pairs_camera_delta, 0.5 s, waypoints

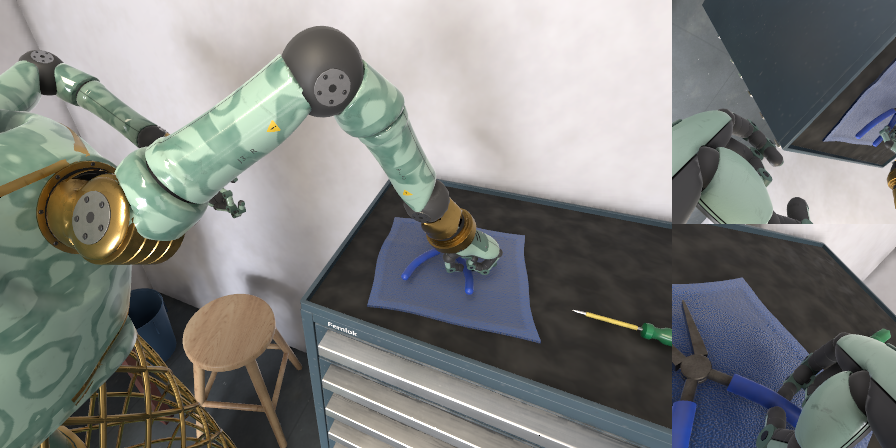R 210 78 604, 0 66 75, 100 1 -2, 1, tips 15 28 90, 16 46 91, 5 37 52. L -161 -54 631, 81 9 -58, -19 -89 -41, 19, tips 14 -17 91, 14 -62 91, 6 -36 62. Camera 1416, -4 -80 -59

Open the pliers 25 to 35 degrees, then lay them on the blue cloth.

R: position x=+10 y=+19 z=+12 rotation rx=+0.4 ry=+0.3 rz=-0.4 grip=-1 thumb thumb_x=+3 thumb_y=+20 thumb_z=-13 index index_x=+5 index_y=-20 index_z=-15 middle middle_x=+0 middle_y=+0 middle_z=+0 | L: position x=-1 y=+0 z=+0 rotation rx=+0.0 ry=+0.1 rz=+0.0 grip=+1 thumb thumb_x=+0 thumb_y=+0 thumb_z=+0 index index_x=+0 index_y=+0 index_z=+0 middle middle_x=+0 middle_y=+0 middle_z=+0
